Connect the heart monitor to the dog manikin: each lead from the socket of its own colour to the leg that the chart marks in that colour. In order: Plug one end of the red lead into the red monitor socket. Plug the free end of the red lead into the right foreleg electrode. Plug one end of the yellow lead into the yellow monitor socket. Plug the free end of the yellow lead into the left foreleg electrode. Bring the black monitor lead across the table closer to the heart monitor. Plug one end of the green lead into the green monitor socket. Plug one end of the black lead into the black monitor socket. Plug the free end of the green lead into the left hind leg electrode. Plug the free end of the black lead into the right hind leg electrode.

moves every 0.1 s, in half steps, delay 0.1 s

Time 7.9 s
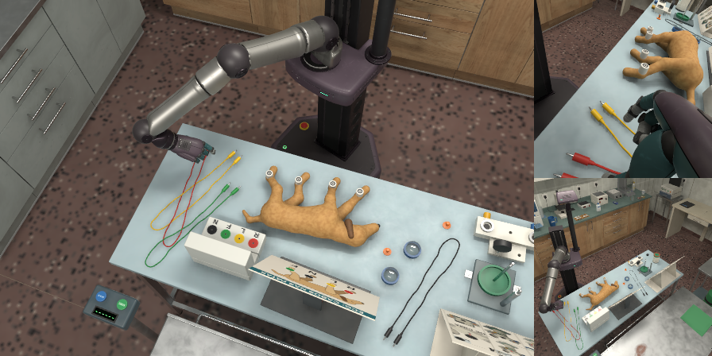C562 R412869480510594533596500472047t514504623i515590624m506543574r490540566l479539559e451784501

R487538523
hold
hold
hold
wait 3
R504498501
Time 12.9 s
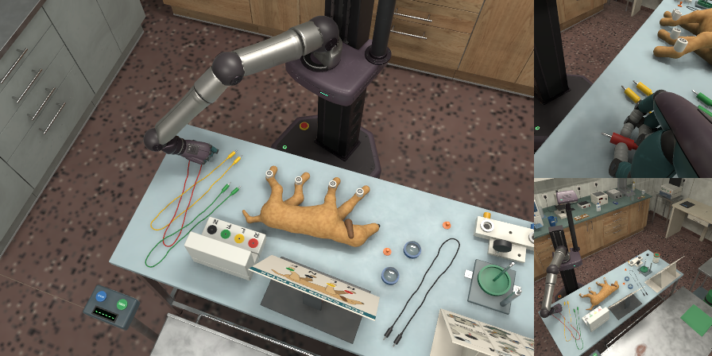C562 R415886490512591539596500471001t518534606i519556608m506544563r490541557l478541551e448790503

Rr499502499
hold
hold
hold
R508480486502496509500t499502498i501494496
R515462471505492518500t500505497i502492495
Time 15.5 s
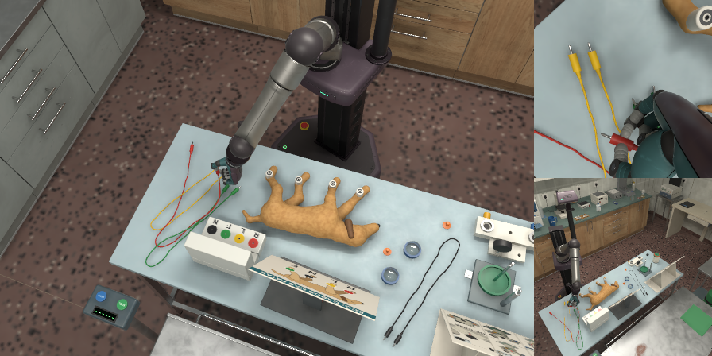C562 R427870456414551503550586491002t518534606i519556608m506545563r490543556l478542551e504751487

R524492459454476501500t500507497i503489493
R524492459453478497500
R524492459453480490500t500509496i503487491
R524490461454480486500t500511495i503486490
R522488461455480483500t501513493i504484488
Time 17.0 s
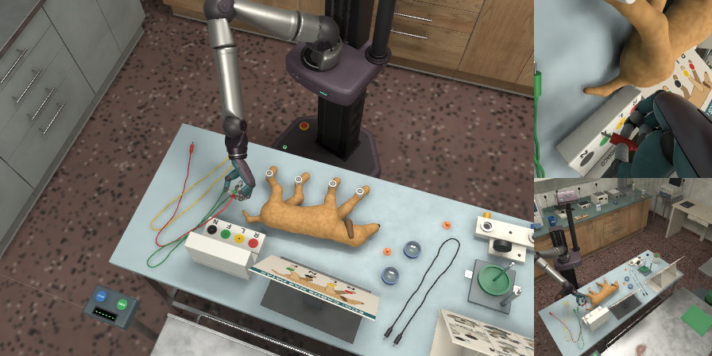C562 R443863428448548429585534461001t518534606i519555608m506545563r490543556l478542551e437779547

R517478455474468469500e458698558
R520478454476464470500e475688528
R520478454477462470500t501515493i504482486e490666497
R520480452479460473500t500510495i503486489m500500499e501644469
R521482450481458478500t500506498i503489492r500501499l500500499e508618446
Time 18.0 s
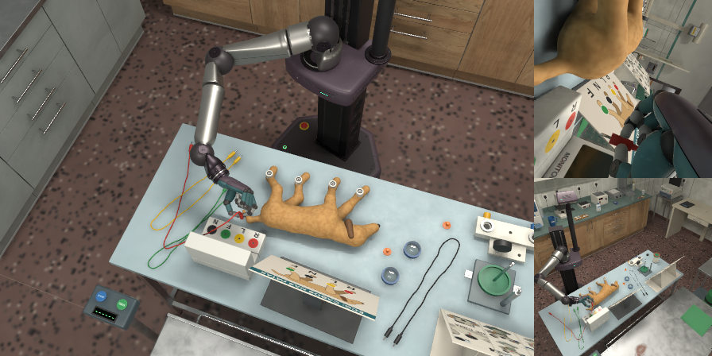C562 R453855406510534406600497509002t517533607i519555608m506545562r490544555l478542550e435828534

R530516434489454503500
R527534443493466504500e550532379
R523546459495480503500e548550414
R513540479r500499500e534550454
R506526493
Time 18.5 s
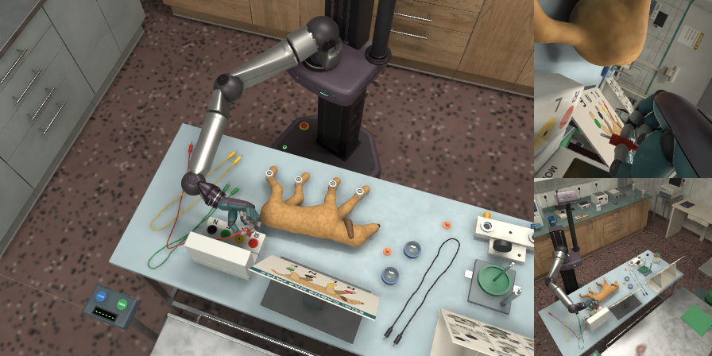C562 R459861395533528410594499534002t517533607i519555608m506545563r490544555l478542551e443835513

R502508501499500502500
hold
hold
hold
R501512504510500503500
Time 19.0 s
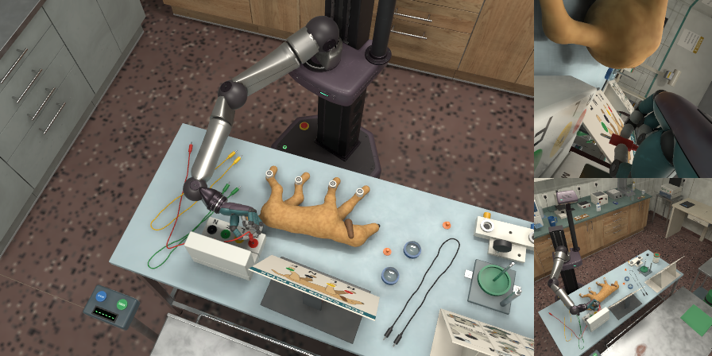C562 R459863394533528410594500534002t517533607i519555608m506545563r490543556l478542551e444836513

R503526505515500506500
R503532505515500506500
R503528505
R501516502
hold
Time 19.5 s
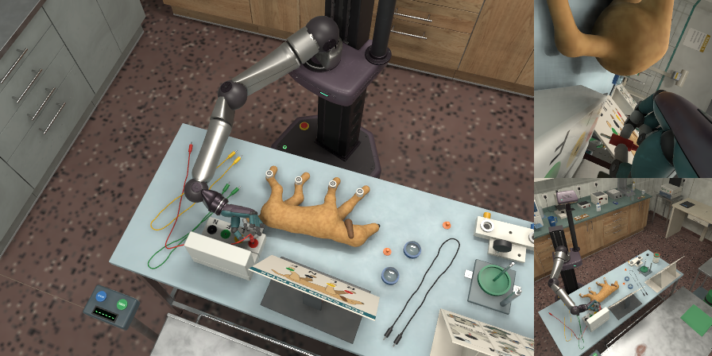C562 R459868395532536412594500534002t517533607i519555608m506545563r490543556l478542551e444835512

hold
hold
hold
R501498504
hold
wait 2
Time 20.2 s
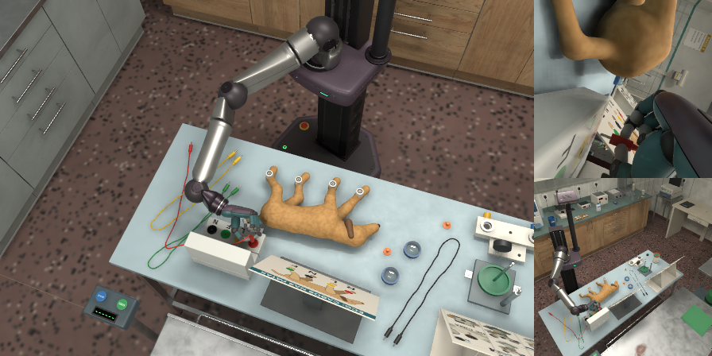C562 R459868395532536412594500534002t517533607i519555608m506545563r490543556l478542551e444836512

R501502502
R501506502
R501510502
R501510502
R501510502
R501510502
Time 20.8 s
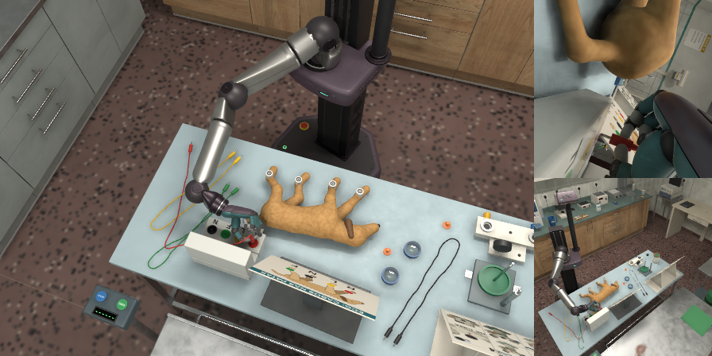C562 R459870395532536412594500534002t517533607i519555608m506545563r490543556l478542551e444836512

hold
hold
hold
Rt500508497i503488491
Rt500510496i503486489
Rt501512495i504485488
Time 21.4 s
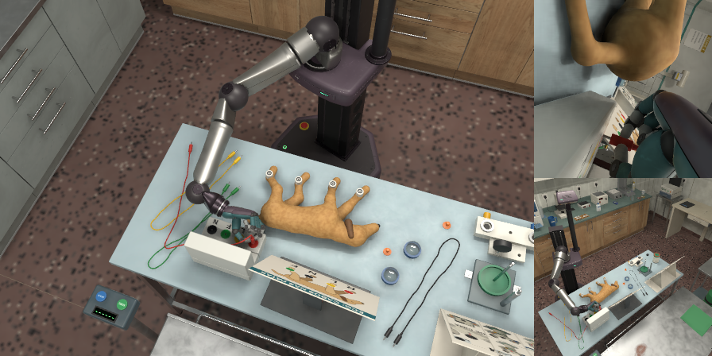C562 R459871395532536412594500534002t517533607i519555608m506545563r490543556l478542551e445837512

R499502502t501515493i504483486
R499510502t501517491i504481484
R499516502t501515493i504483486
R499522502t501516492i504481484e510516493
R499522502t502517491i505481483e512520495
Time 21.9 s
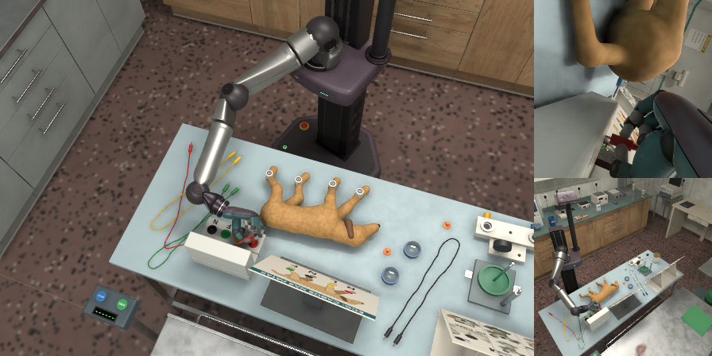C562 R459872395532535412594500534002t517534607i519555608m506545563r490543556l478542551e445838511

R499526502502500501500e514526494
R499526504
hold
R501516504
hold
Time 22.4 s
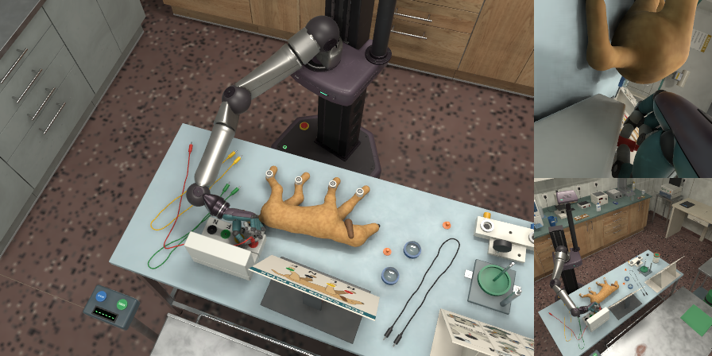C562 R459875395532536412594500534001t515534606i519556608m506545563r490543556l478542551e447840510

hold
R501506504t505514492i503486491
R501498504t504511494i502489493
R501494504t504508496i502491495
R501494504t503506497i500492495
R501494504t503505497i498492495
Rt502504498i500493496
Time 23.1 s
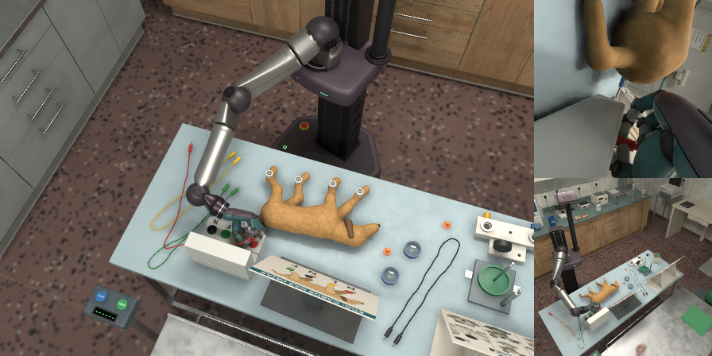C562 R459875395532537413594500534001t516534606i519556609m506545563r490543556l478542551e446840511

Rt502502499i501496498
Rm500499501r500500501l500499501
Rt500502498i500496497m500499502r500500502
Rt500501499i500497498m500499503r500499502l501499502
Ri500498499m500500501r500500501l501500500
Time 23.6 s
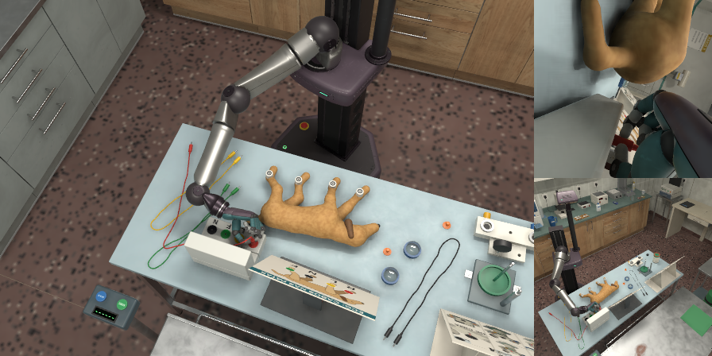C562 R459874395532536413594500534001t517534607i519556608m506544564r490543557l478541552e446840511

Rt500500501i501500500m500501499r500500498l500501499
Rt500498500i500502500m500500498
Rt500496500i500504500m500500498r500500499
Rt500494501i499508500m500499502r500499502l500500501
Rt500496500i499506500m500500506r500497503l501498505
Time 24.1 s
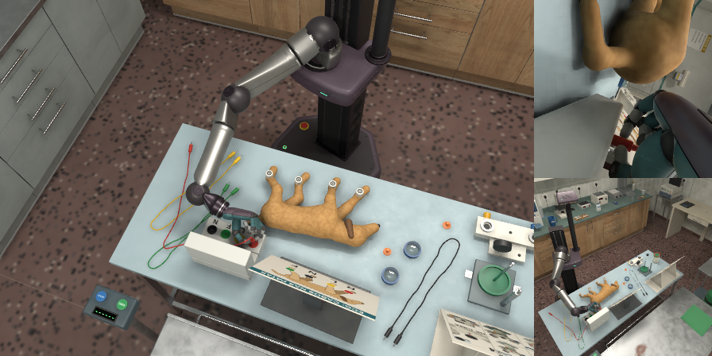C562 R459874395532536413594500534006t517530607i519559609m506545563r490542556l478542551e446840511

Rt500501499i499503499m500500506r500498506l501499503
Rm500500506r500499504l501498505
R497496510t500503499m500499505r500500503l501499504
R493490525r500500502
R486474542m500500502r500500502l500500502
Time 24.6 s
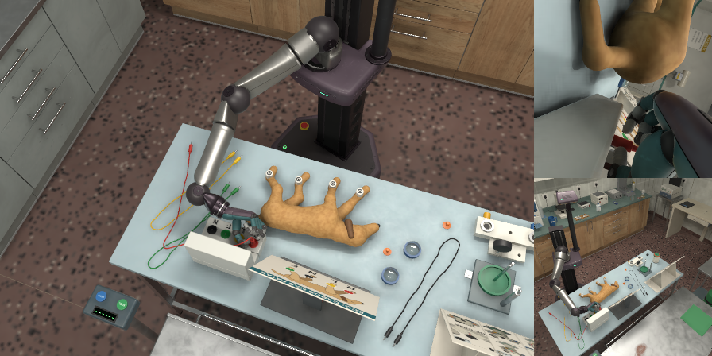C562 R459874395532536413594500534008t517530606i518564608m506543572r490540562l479539558e445840512

R483454551m500500502r500500502
R484450547r500500502l500500501
R491464531r500500502
hold
R501494504
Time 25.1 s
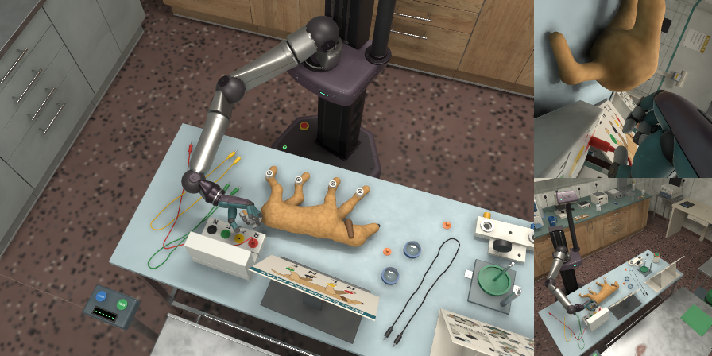C562 R456867403532536412594500534007t517531606i518564608m506543574r490540565l479539559e441838521

hold
hold
hold
R481482528506502502500
R461468555511504505500e478480546
R440466584522508509500
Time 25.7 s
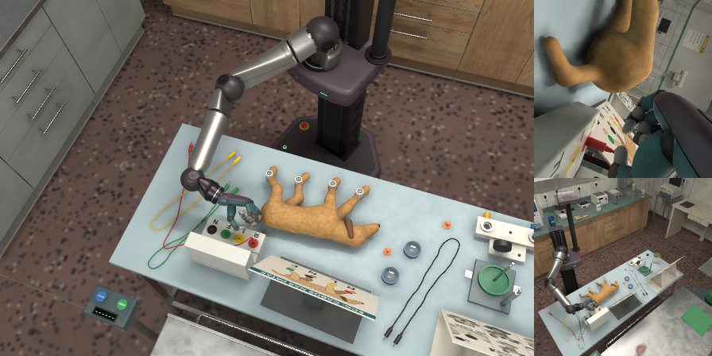C562 R454865406531539413594500534007t517531606i518564608m506543574r490540566l479539559e439836524

R431478599532510512500
R430490602540512512500
R431498599544514513500
R436500592547514512500e480440546
R439500586547514512500e485442537
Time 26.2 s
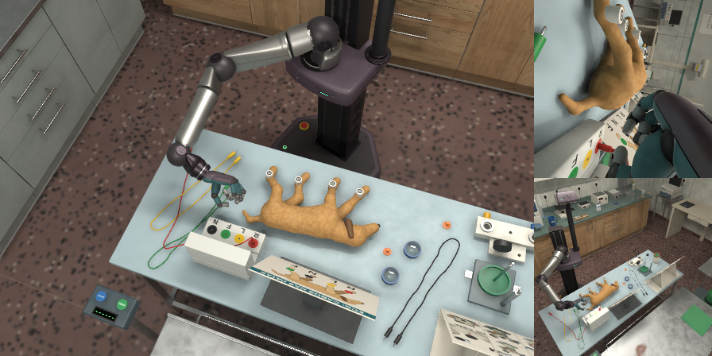C562 R440863426520562424597500526007t517531606i518564608m506543574r490540566l479539559e434826538

R440500582547514512500
R443502581547514510500
R444502577547514510500
R444504575548514508500t500496500i500503500
R445504573548514508500
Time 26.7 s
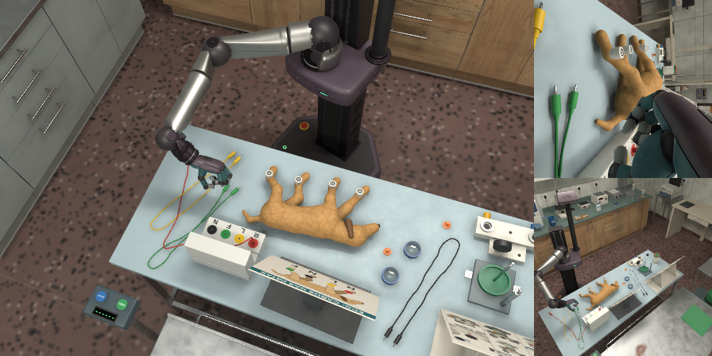C562 R428865443509584446599500516008t517530606i518564608m506543574r490540566l479539559e432814543

R444506575548514506500
R444508575546514505500e501468490
R444510575546514505500e502476486
R442514577547514503500
R439518578549514504500
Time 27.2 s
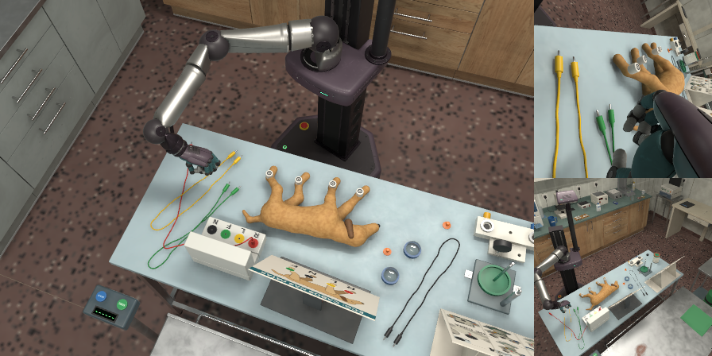C562 R416867459502597475600500506013t517527606i518567608m506543575r490540566l479539559e432807541

R436522581548516501500
R435528585548514501500
R436536590546514501500
R440546591544512500500
R451554581534510499500
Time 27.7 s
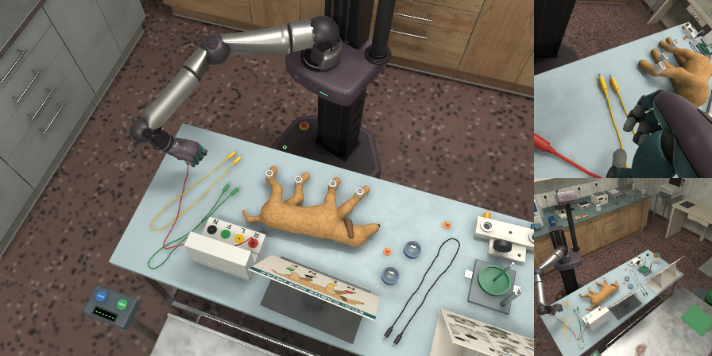C562 R403874477501600507600499496013t517527606i518567608m506543575r490540566l479539559e433808534

R466554567523506500500
R483540543513504500500
R493522523
hold
hold
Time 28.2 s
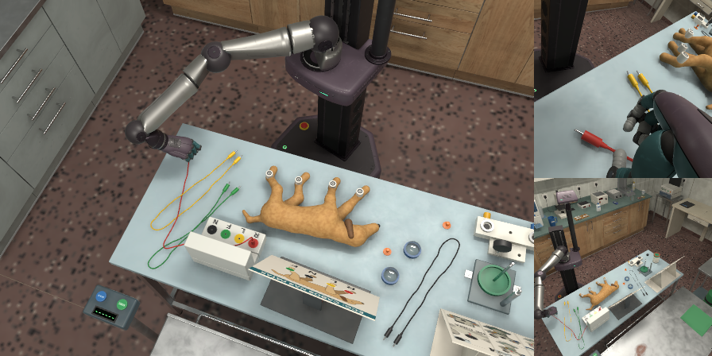C562 R398881486502599517600499493013t517527606i518567608m506543575r490540566l479539559e433812532

hold
hold
R503518518e499514518
R505536533499502502500
R506546543
R506542537499504502500
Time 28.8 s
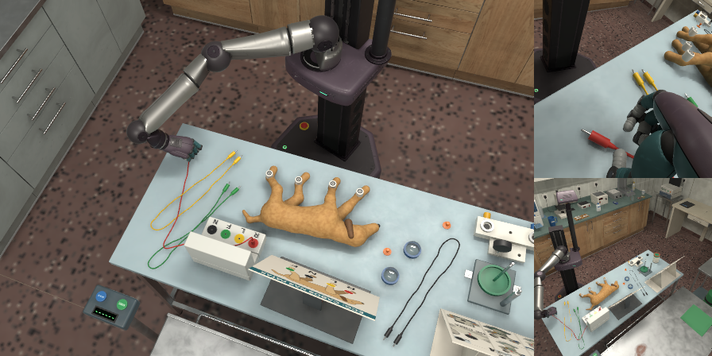C562 R398886490501599517600500492013t517527606i518567608m506543575r490540566l479539559e432814537

R505536526
R504530516
hold
hold
hold
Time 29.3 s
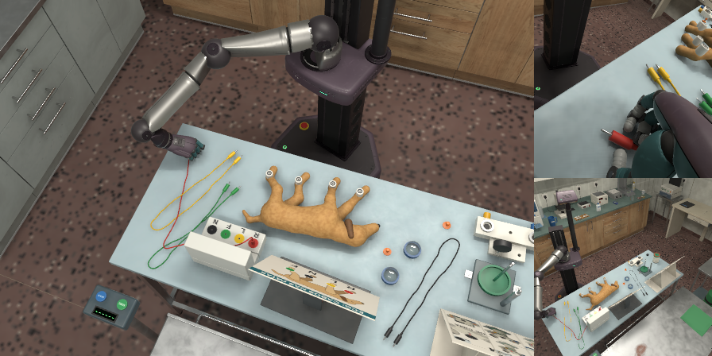C562 R399891493501599517600500491013t517527606i518567608m506543575r490540566l479539559e432816540

Rt500505500i500495500
hold
Ri500495500
Ri500495500
hold
R502498501t500502500i500497500
